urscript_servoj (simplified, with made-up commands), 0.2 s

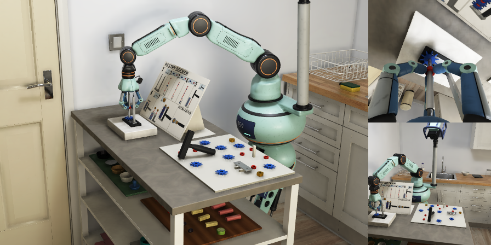R joints 20 48 66 2 61 -110, 593 -215 961, 0 0 -100, 0 100 0, 14, tips 0 -15 132, 14 8 131, -13 6 132. Torso joints 308. Base. Camera 1498 1942 1717, -46 -82 -33, -88 48 1
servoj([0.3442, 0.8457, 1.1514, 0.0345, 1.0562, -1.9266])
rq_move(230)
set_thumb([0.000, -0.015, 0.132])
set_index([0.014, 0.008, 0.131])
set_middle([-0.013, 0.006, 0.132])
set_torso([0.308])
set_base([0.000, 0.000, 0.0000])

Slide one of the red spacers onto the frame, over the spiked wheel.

rq_move(231)
set_thumb([0.000, -0.016, 0.132])
set_index([0.015, 0.009, 0.131])
set_middle([-0.014, 0.006, 0.132])
